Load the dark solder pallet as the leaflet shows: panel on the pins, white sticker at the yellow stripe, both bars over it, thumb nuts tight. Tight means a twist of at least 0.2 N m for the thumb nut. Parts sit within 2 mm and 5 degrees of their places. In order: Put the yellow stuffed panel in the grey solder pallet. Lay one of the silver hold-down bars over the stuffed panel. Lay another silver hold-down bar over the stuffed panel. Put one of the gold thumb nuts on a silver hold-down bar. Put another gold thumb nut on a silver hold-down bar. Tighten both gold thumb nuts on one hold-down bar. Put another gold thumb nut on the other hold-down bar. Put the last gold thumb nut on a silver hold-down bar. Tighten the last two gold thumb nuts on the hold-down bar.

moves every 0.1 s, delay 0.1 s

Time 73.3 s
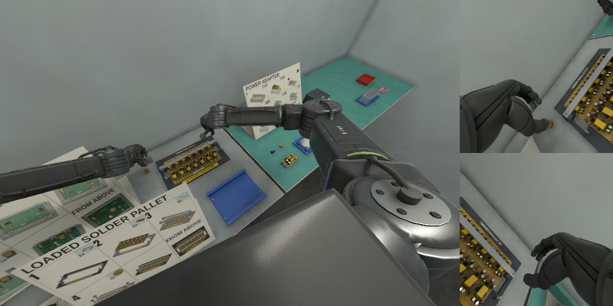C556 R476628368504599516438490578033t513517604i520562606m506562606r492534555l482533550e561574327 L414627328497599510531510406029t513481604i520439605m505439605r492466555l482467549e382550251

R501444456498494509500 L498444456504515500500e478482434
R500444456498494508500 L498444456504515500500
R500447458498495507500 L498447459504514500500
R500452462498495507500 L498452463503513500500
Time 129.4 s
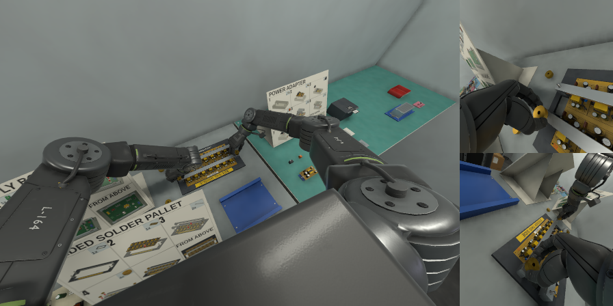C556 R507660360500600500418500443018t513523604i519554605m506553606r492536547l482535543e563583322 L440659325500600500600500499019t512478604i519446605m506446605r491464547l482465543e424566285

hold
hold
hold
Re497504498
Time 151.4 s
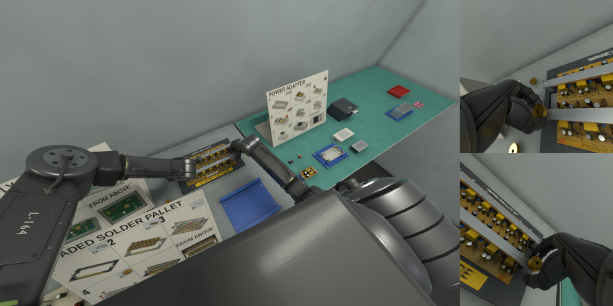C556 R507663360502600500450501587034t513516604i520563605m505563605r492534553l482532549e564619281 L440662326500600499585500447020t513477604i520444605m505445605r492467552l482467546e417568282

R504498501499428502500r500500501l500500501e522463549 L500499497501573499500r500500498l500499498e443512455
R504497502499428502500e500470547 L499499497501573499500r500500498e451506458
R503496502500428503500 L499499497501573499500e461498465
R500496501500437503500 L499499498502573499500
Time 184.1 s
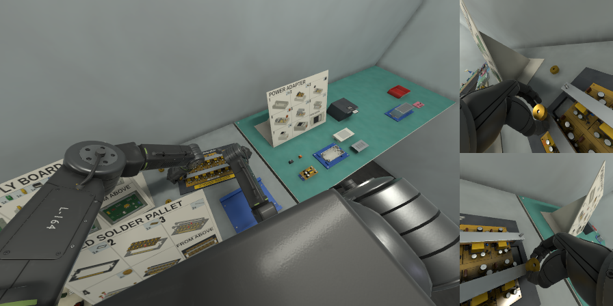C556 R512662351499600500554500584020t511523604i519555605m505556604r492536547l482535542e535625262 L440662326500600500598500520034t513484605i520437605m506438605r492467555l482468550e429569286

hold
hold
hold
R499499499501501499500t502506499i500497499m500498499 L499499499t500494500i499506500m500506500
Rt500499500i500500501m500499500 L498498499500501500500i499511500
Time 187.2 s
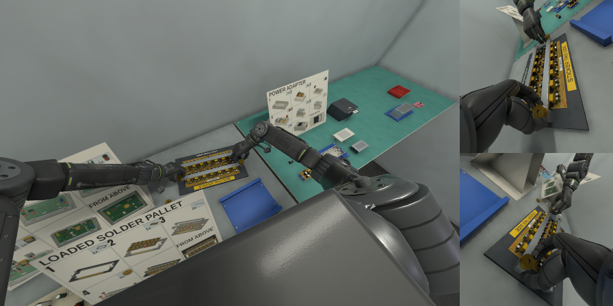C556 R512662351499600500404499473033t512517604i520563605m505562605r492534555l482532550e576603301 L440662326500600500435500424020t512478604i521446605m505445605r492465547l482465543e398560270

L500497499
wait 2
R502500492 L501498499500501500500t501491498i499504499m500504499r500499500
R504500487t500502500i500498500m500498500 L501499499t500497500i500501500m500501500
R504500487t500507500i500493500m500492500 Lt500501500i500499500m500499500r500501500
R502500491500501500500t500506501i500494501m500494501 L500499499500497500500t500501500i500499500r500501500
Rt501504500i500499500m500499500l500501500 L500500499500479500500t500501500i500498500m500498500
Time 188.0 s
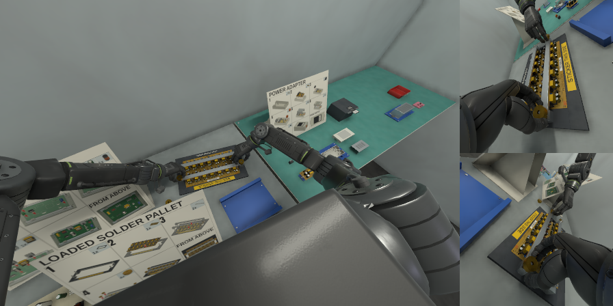C556 R513663348500600500404500473028t512519604i520560605m505560605r492534555l482532550e578603299 L440662326500600500435500424022t512479605i521445605m505444605r492465547l482465543e398560271

Rt501508498i499498499m500498499r500500498l500501498 L500500498500458500500t500502500i500497500m500497500e485524480
Rt502511497i499497499m500497498l501500498 L500500497500440500500t500505499i500494500m500494500r500500501l500500501
R500499498500503500500r500500497l501500498 L499499497500431501500i500494500r500501503l501502502e495540481
R500499498500521500500t501512497i500495499m500495498l501500498 L499499497501428501500t500502500r500499504l500501503
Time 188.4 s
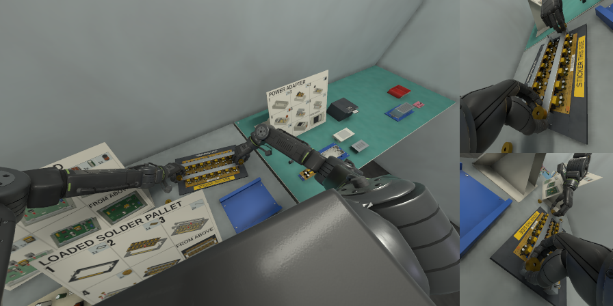C556 R513663348500600500404500474022t512522604i520557605m505556605r492534554l482533549e579603299 L440662326500600500455500411027t512481605i521443605m505442605r492465547l482465543e395565267

R501499498500542500500r500500498l500500498 L499499497501427501500r500501505e520538502
R501499498500559500500r500500498l500500498 L500499497501426501500l500501505
R501499498500568500500m499495499r500500498l500500498e518514459 L501499497500426501500i499500500r500501503e538527521
R500498497501571501500t503511497r500500498 L502500498499426501500e550502539
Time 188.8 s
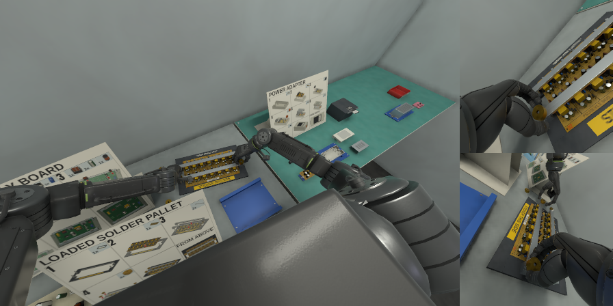C556 R513663347501600500400501497020t511523604i520556605m506556604r492534551l483533546e584604294 L440662326501600500528499404034t512484605i521438605m505438605r492466552l482466546e398577265

R499498498501572501500m499493498r500500498l500501498 L502501498499427501500r500500502e561477553
R499498498502572501500e462545441 L501499500500426502500e569465555
R499498499502573501500 L499497501500428503500e568467545
R500498499502574500500r499501499l500501499 L498495501501439503500e557478531
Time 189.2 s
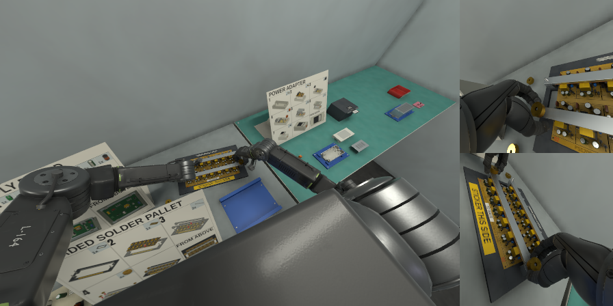C556 R513663347501600499424502565019t511524604i520556605m505557605r492534549l482534544e582613279 L441663325502600499587498451034t512484605i520437605m505437605r492467555l482468550e414575278

R499498498501574500500 L497495501501454502500e540488518
R499498498501574499500 L498496501501472501500e524494509
R499498499501572499500e407514479
R499498501501560499500r500501499e410505485
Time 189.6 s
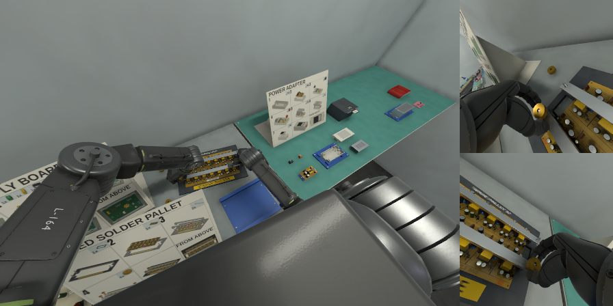C556 R513663347499600499499501600019t511524604i520555605m505557605r491535548l482535543e559625264 L440662326500600500599500515034t512484605i520437605m505437605r492467555l482468550e428569285

R499498502501545498500e422499491
R498498501501528498500t506511498i498495499m501496499r500501499
Rt507512497i499494499
hold
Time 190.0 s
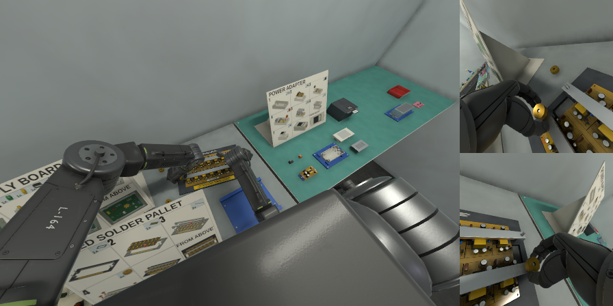C556 R513663348499600500549501587018t509524604i520555605m505554604r491535547l482535543e536626260 L440662326500600500598500520034t512484605i520437605m505437605r492467555l482468550e429569286

L500499499
R499499500500501500500
Rt509511497i498494498m499495498r500501500
hold
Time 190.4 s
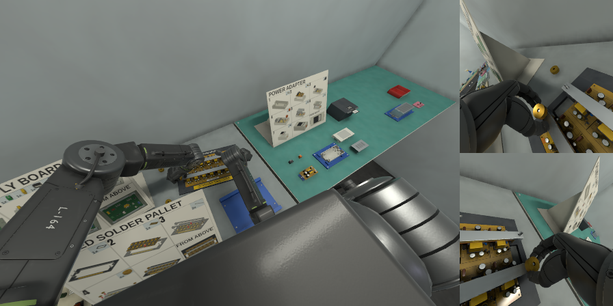C556 R513663348501600500556500583018t509524604i520555605m506555605r491536547l482535543e533625260 L440662326500600500598500520034t512484605i520437605m505437605r492467555l482468550e429569286

hold
L499501499
Rt510512497m500496499
L498501498
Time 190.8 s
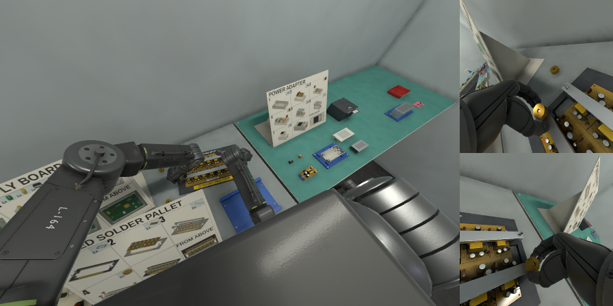C556 R513663348500600500556500583018t510524604i520555605m505554604r492536547l482535543e533625260 L440662326500600500598500520034t512484605i520437605m505437605r492467555l482468550e429569286

hold
hold
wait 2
Rt505506499i499497499m500498499 L499500500499501500500t500494500i500505500m500506500
R499499500500501500500t500501500i500499500m500499500 L498500500t500489500i500511500m500511500
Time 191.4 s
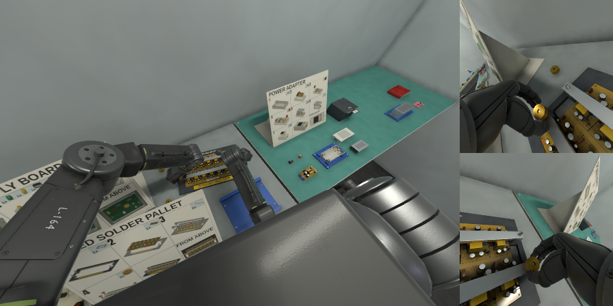C556 R513663348500600500556500583018t510524604i520556605m505554605r492536547l482535543e533625260 L440662326500600500598500520034t512484605i520437605m505437605r492467555l482468550e429569286

Rt500499500i500501500m500501500 L498500500500501500500t501495499i500502499m500502499
R499499500500498500500t501499500i500502500m500502500 Lt501500500i500501500m500501500
R499499499500482500500t501498500i500503500m500503500e526503501 Lt501496499i500502500m500502500
R499499498500463500500t501498500i500503500m500503500 L499499499500504500500t501490498i500506499m500506499r500499499l500499499
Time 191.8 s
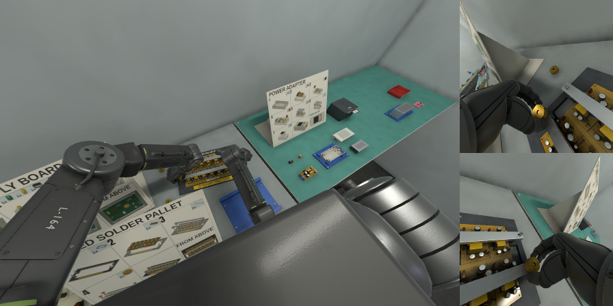C556 R513663348500600500557500582022t509522604i520557605m505556605r492536547l482535543e532625260 L439663326500600500598500519024t512480605i520443605m505443605r492467555l482468550e429569286

R500499498500448500500t502494500i500504500m500505500r500498502l500500502e573501507 L500499499500522500500t501485497i499507499m500507498r500500497l501500498e486500496
R501499497500440501500t502495500r500499502l500499502e588494517 L501499499500542500500t501485496l501499498
R501499497500437501500t502497500m500503500r500498505l500498505 L501499498500560500500r500500498l501499498e463494488
R501499496500435501500i500501500r500500504l500499503 L501499497500568500500i500505498r500500498l501500498e452499480
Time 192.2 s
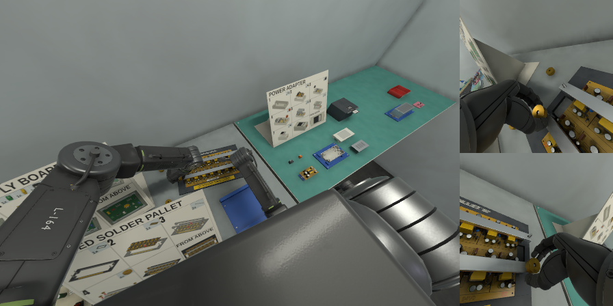C556 R512663348501600500516500599031t511517604i520561605m505561605r492535549l482534544e550626261 L439663326500600500600500502020t513478605i519446605m505446605r492466553l482467548e426569285

R501499497500435501500r500499503 L500499497500572500500m500506497r500500498l500500498e442506470
R501499498499435501500m500501500r500500502l500500501 L500499497501573499500r500500498l500500498e440511463
R501498499499436501500l500500501 L500499497501573499500e440513456
R503498499499438501500r500500502 L499499497501573499500t498488497m499506498r500500498l500500498e446508456
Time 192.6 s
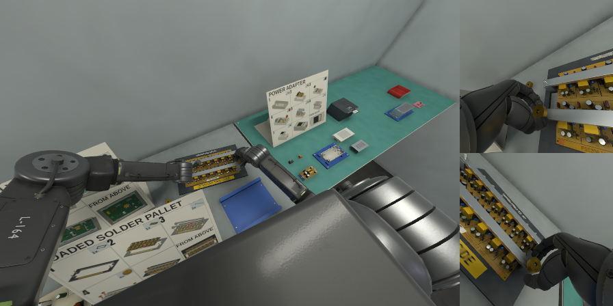C556 R512663348501600500449500586033t512516604i520562605m505562605r492534553l482533547e574619272 L439663326500600499576500435019t514477604i520446605m506446605r492466551l482467546e411569278

R503497500500448502500l501500501 L499498497501574499500e455501461
R502497501500460502500l501500501 L498498497501574499500e466493471
R501498501500475502500r500500501l500500501 L498498497502574499500r500499499l500499499
R500498501l500500501 L498498498502571499500
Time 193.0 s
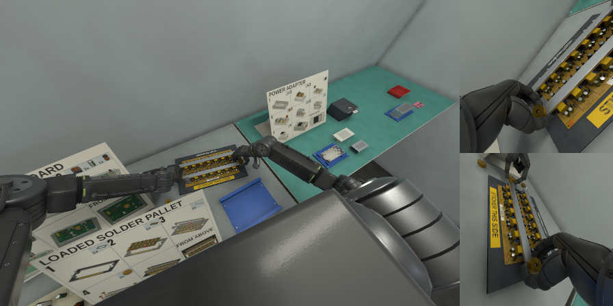C556 R513663348501600501410500544034t512516604i520562605m505563605r492534555l482533549e585607287 L440663326500600498509498400019t514477604i520446605m505445605r492466549l482467544e396570266

L499498498502560499500
L501498499501545499500
L501498499500527499500t497489497r499499499l500499500
L501498499500514499500
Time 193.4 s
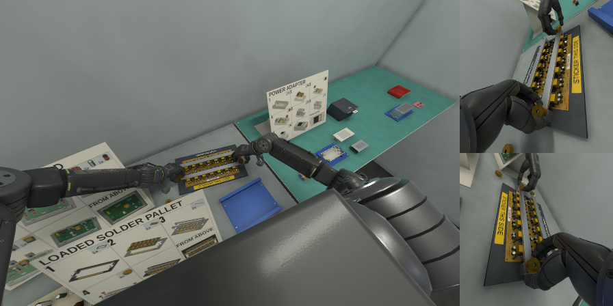C556 R513663348500600500406500533034t512516604i520562605m505563605r492534555l482533550e586605289 L440663326500600500445500416019t514477604i520445605m504445605r492466548l482466543e396563269

L500498499500506500500
hold
hold
hold
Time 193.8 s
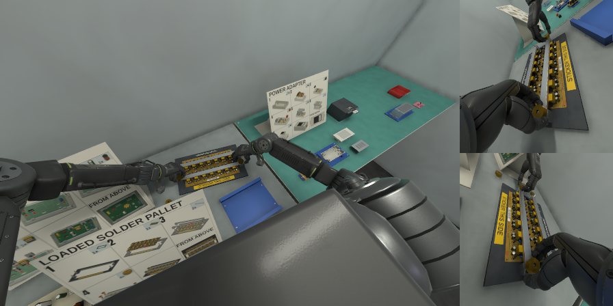C556 R513662348500600500406500533034t512516604i520562605m505563605r492534555l482533550e586605289 L440663326500600500436500424019t514477605i520446605m504446605r491465547l482465543e398561271

hold
hold
L501498499t496488497m501506498r500499499
L502497499
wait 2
